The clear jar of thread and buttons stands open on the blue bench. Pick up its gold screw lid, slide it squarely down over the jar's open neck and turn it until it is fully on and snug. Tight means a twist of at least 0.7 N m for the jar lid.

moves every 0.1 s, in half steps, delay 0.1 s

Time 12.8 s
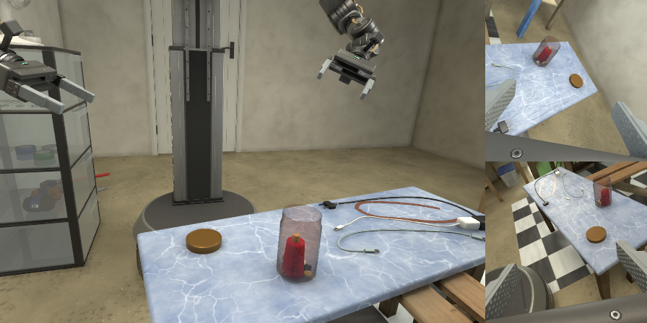C517 R412518401589545504501507400110e341430439 L558506444453547425413462531110e587447553

hold
R511496497500502506500 L496498490499500499500
R530490493500502511500 L487494473494500497500
R555482487499504521500 L476490450490500493500
R579474480498508533500 L466486429487498490500
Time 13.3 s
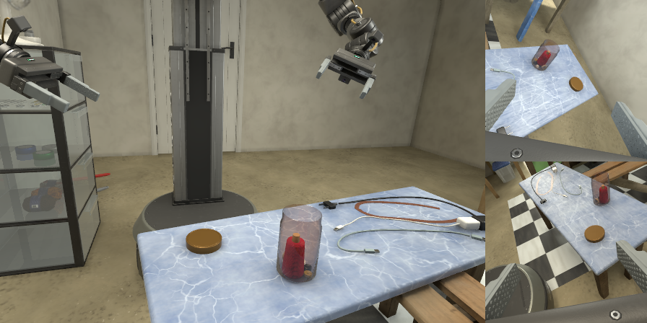C517 R416517400586550502499507400110e341428437 L556505440454546424412464532110e586448552

R599466478498512541500 L458482409483498489500
R609464476497512545500 L452482401482498487500
R612464474494514548500 L452482395482498487500
R615462471493514549500 L451484394480498486500
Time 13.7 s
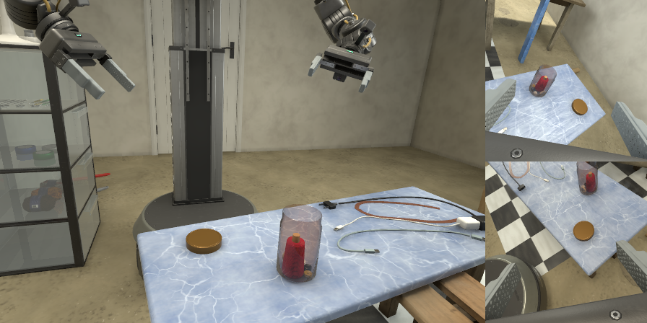C517 R437510395567574495489503401110e347420428 L547502420459540418409477534110e580456540

R612466471494516548500 L454488397480496486500
R615468471493516547500 L452490395480496486500
R608472472491516545500 L455492401483496486500
R593478475491514540500 L464494415486498489500e448514428
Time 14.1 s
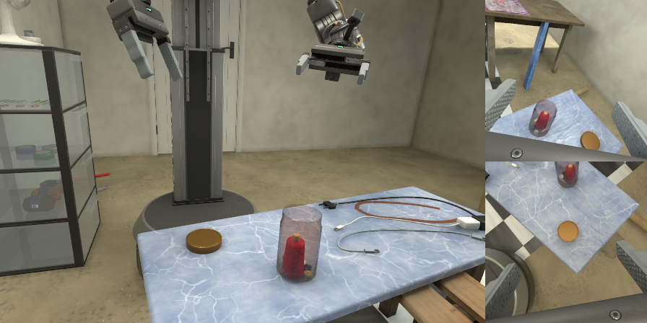C517 R462503389537591485479492403110e375415412 L536499397464531412407491535110e569463522

R575484482494512531500 L471496433489498491500
R551492489496508521500 L480498455492498494500
R528496494496504513500 L489498475496498496500
L493498490
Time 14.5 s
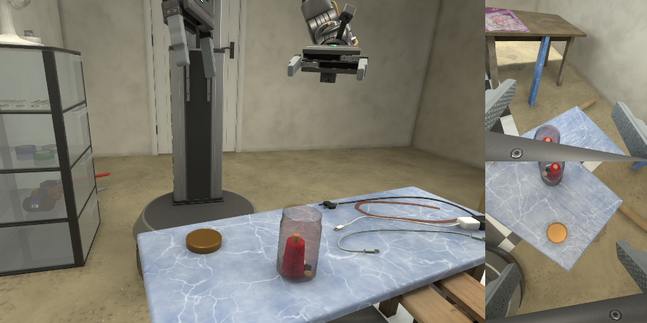C517 R476500386517596479474483405110e406410408 L531498384467526409406499534110e560465509

R503500500
hold
hold
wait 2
R499504501 L500506500
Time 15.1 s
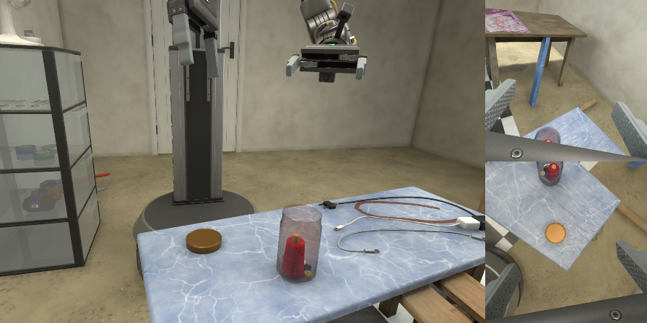C517 R477500385516596478474482405110e410409409 L530498384467526409406500534110e559465508

R499512501e501508499 L500514500e499514501
R500522500e501520499 L500522500e499526501
R501532499e501530499 L500530500e501534501
R501538499e500538500 L500538500e501538501
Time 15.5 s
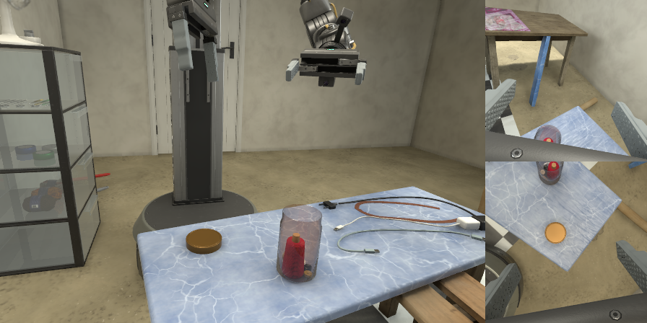C517 R477503386515596478474482405110e410412409 L530501384467526409406500534110e558467508

R500546500e501544501 L500546500e500542500
R499552501e503548503 L500552500e496542499
R500548500e501546501 L500546500e499540499
R500540500e500542500 L500540500e500540500
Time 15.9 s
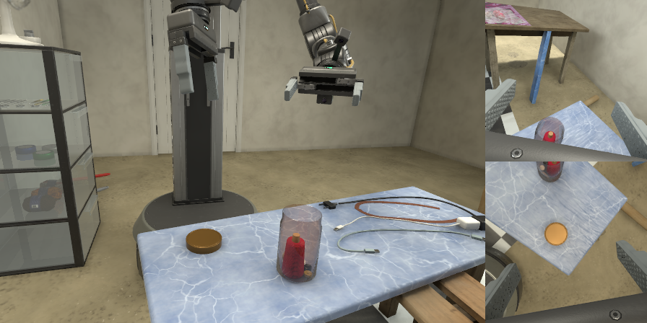C517 R477513385515596478474482405110e410421409 L530511384467526409406500534110e558476508

R500536500e500538500 L500538500e501540501
R500540500e500540500 L499540501e500542500
R500542500e500542500 L500542500e500542500
R499540501e500542500 L500542500e500542500
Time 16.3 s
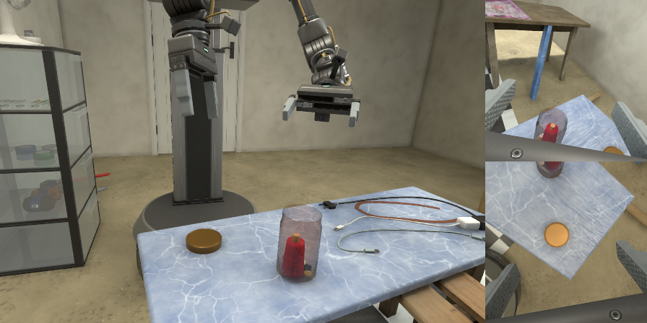C517 R477521385516596478474482405110e410430409 L530520384467526409406500534110e558485508

R500542500e500542500 L500542500e500542500
R500540500e500542500 L500540500e501542501
R500542500e500544500 L500542500e500544500
R500544500e500544500 L500542500e500544500
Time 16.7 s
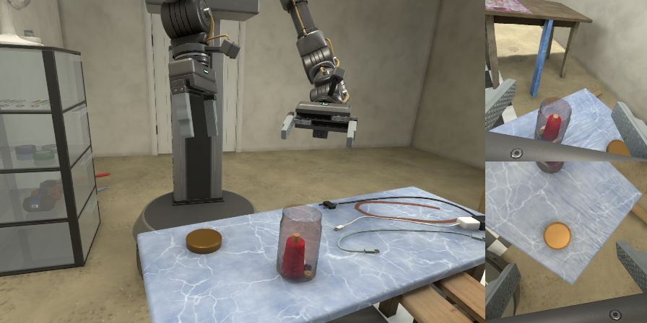C517 R477531385516596478474482405110e410439409 L530529384467526409406500534110e558494508

R500546500e501544501 L499546501e499544501
R500542500e500542500 L500542500e500542500
R500538500e500540500 L500538500e501542501
R499540501e500540500 L500538500e501542501
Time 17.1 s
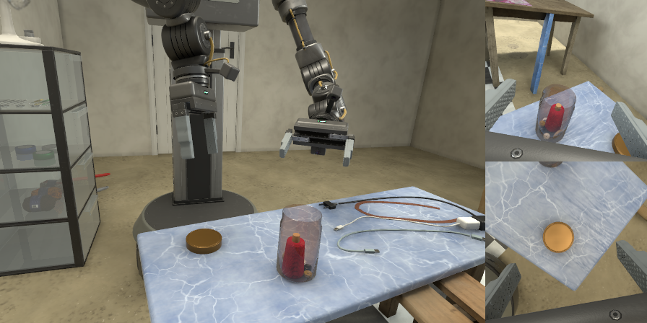C517 R477540385516596478474482405110e410448409 L530538384467526409406500534110e558503508

R499542501e500542500 L500542500e500542500
R500542500e501544501 L500544500e500542500
R500540500e501542501 L500542500e500542500
R500538500e500540500 L500538500e501542501
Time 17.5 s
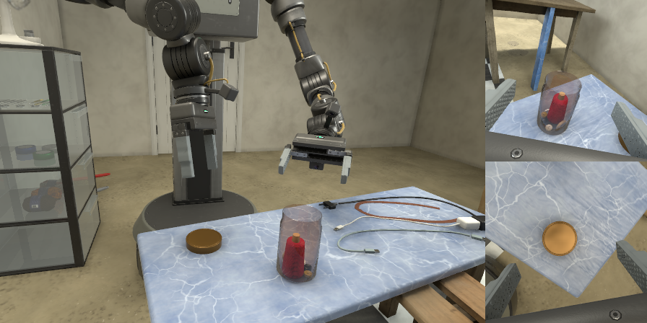C517 R477549385515596478474482405110e410457409 L530547384467526409406500534110e558512508

R500544500e500544500 L500542500e500544500
R500542500e501542501 L500542500e500544500
R500544500e501544501 L500544500e500542500
R500540500e500542500 L500542500e500542500
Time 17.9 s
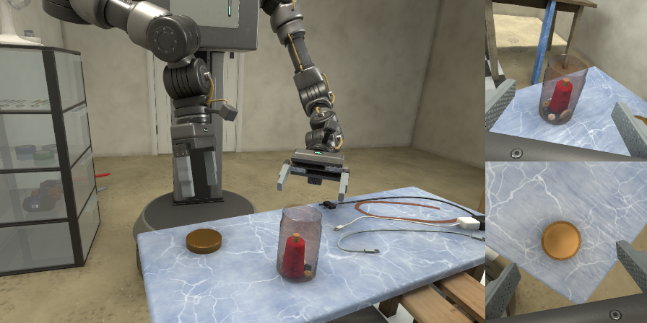C517 R477558385515596478474482405110e410466409 L530556384467526409406500534110e558522508

R500540500e500542500 L500540500e501544501
R500532500e500536497 L499532501e503544503
R500524500e499528499 L501524501e503534503
R500516500e500518500 L501516501e501520501
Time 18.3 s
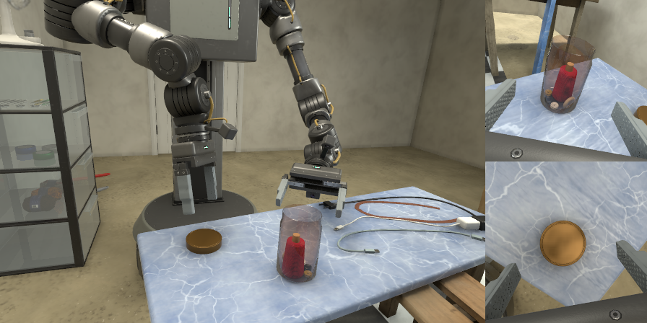C517 R477567385516596478474482405110e410475409 L530565384467526409406500534110e558531508

L500506500e500508500
Le500502500
hold
hold
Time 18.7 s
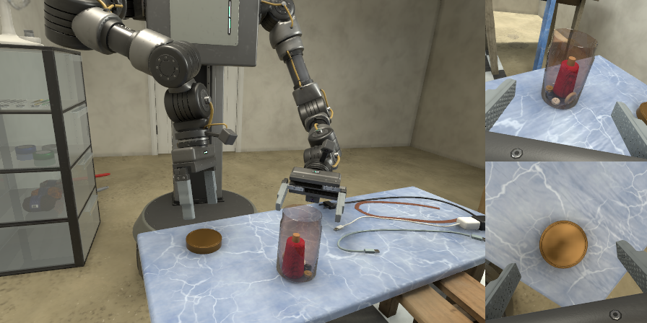C517 R477568385516596478474482405110e410477408 L530567384467526409406500534110e559534508

R504520496508500506495 L492508475499500499495
R507538490516500510488 L480516446499500499488
R507552490520502514500 L473522428e473478416
R504556493521502516492 L473522425501500501492e473468408
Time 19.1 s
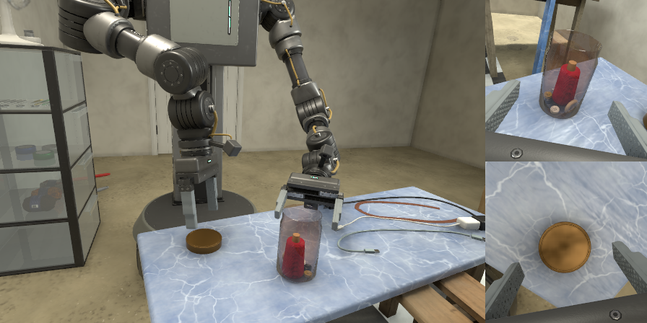C517 R478574384511598485474489404098e416479410 L527569376467526409406500534098e556533502

R501552499520500514500 L476518431e468466414
R499544501516500513500 L479516442500500500500e465468422
R497530500508500509500 L486512458e471474442
R500518500504500504500 L492508472e478480460
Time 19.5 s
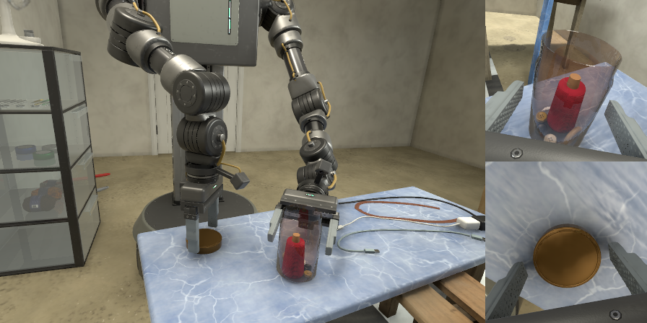C517 R478584384501600499475500403094e436484419 L523573362467525409406500534094e549526484

R500508497 L496504487
hold
hold
R499500499500500500460 L500500500500500500460
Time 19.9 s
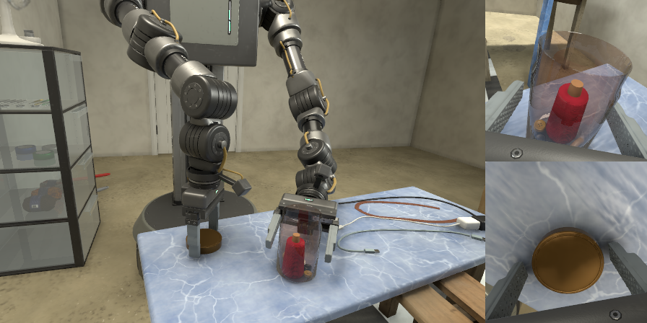C517 R478586384500600500475500403094e445487425 L522573360467525409406500534094e546523478

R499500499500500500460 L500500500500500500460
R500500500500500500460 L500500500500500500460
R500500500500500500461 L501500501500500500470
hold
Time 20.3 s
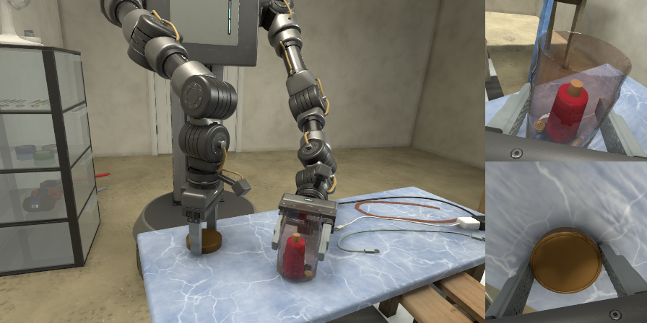C517 R478586384500600501475501403074e445487426 L522573360467525409406500534069e546523478

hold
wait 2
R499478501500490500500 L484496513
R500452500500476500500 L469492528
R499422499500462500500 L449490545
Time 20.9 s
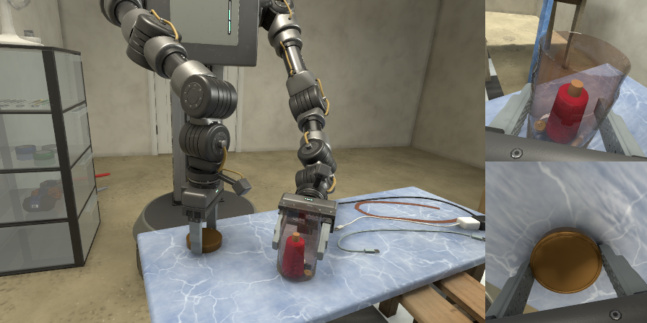C517 R478585384500600500478500403073e443486423 L521573361467526409406500534068e547524480

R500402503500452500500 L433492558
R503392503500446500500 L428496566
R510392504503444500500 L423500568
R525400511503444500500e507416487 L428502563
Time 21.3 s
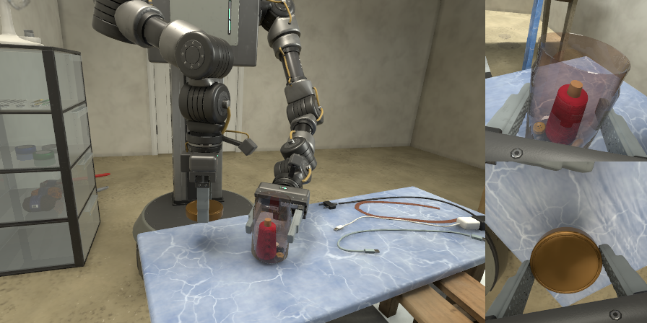C517 R479565384500600499511499401073e431471412 L508572372467526409406500534071e547532493

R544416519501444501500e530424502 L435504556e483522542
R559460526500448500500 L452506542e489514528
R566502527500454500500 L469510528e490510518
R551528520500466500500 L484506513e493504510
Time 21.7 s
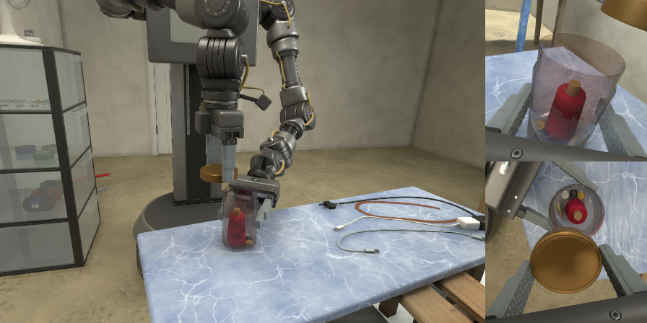C517 R487549387500600500549500413073e437457412 L495573384467526409406500534071e543537502

R527532510500476500500 Le497502503
R508522503500488500500
L500502500
R500500500 L500502500500498500500
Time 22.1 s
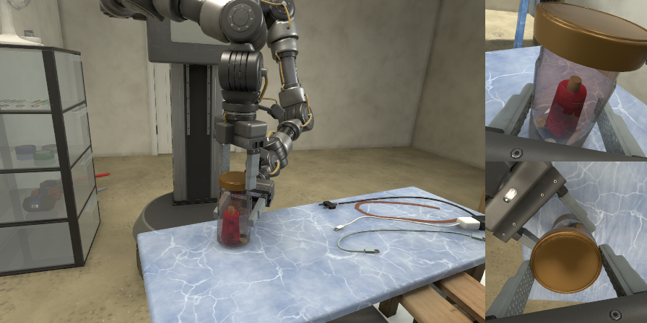C517 R494554390499600500565501424073e446460418 L493573386467525409406500534068e542538504

hold
hold
R497500494
R496498490
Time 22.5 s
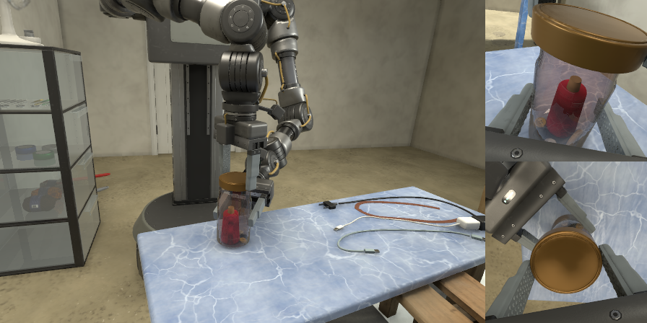C517 R494554390499600500565501424073e446461418 L492573386468525409406500533068e542538504

R494498489
R494498491
R496500493
hold
